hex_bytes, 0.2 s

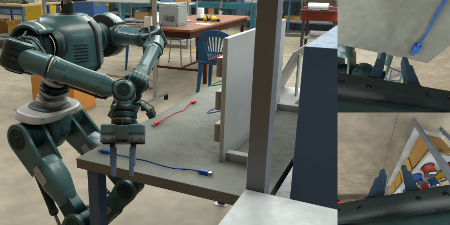R -115 471 1024, 0 88 -47, 100 -1 0, 34. L -181 497 1397, -41 89 22, -46 1 -89, 34. Base. Camera 555, 0 29 96, 100 0 0

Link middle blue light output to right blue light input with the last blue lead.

800800800800800800B18800800800800800800B178036E47FF
